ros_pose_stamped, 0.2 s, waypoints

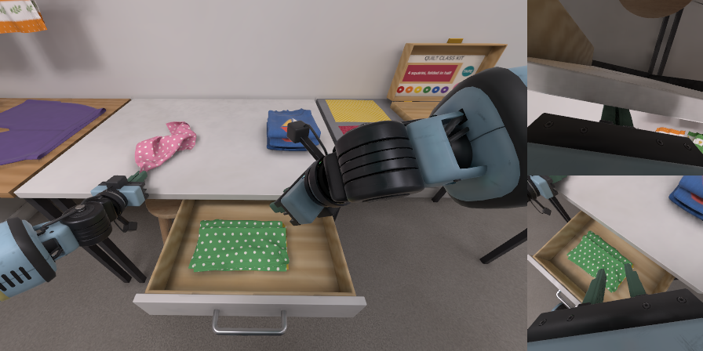R 494 -39 901, 47 38 -80, 74 -66 13, 33. L 685 370 794, 98 -1 -21, 1 100 1, 2. Base. Head 0 42. Camera 232 0 1200, 74 0 -67, 0 -100 0
right_pose: {position: {x: 0.4939, y: -0.0387, z: 0.9010}, orientation: {x: -0.857, y: -0.407, z: -0.309, w: 0.074}}
right_gripper: {position: 0.0333}
left_pose: {position: {x: 0.6847, y: 0.3704, z: 0.7935}, orientation: {x: 0.006, y: 0.779, z: -0.001, w: 0.627}}
left_gripper: {position: 0.0025}
base: {forward: 0.0000, left: 0.0000, turn_left: 0.000}
head: {pan: 0.000, tilt: 0.733}

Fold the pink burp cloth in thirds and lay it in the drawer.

right_pose: {position: {x: 0.4933, y: -0.0382, z: 0.9006}, orientation: {x: -0.858, y: -0.404, z: -0.309, w: 0.075}}
left_pose: {position: {x: 0.6847, y: 0.3704, z: 0.8035}, orientation: {x: -0.007, y: 0.791, z: -0.010, w: 0.612}}
left_gripper: {position: 0.0000}
base: {forward: -0.0005, left: 0.0004, turn_left: 0.000}
